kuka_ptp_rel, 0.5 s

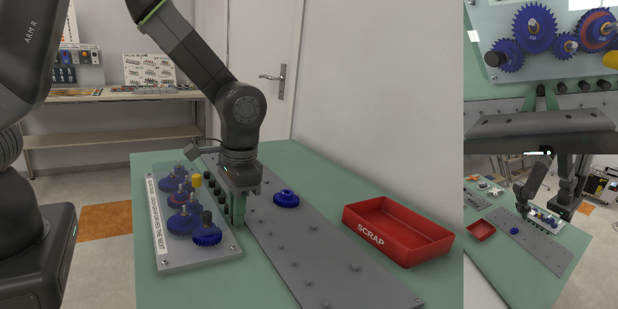R joints 5 39 98 0 43 -4, 494 -101 6, 0 0 -100, 1 100 0, 17. Torso joints 391. Base. Camera 310 -550 323, 33 87 -35, 94 -34 3

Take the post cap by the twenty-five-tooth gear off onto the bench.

PTP_REL {A1 0.02, A2 -0.44, A3 0.00, A4 0.15, A5 0.29, A6 -0.14}
GRIP(29.0)
